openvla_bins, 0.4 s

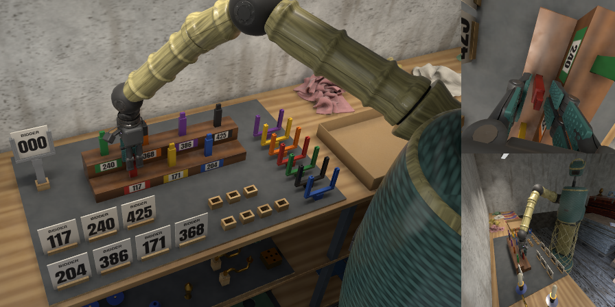R -300 18 1468, -8 74 67, -46 -62 63, 32. Base. Camera 1121, 8 -75 -66

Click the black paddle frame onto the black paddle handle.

133 110 112 128 128 128 81 128 128 128
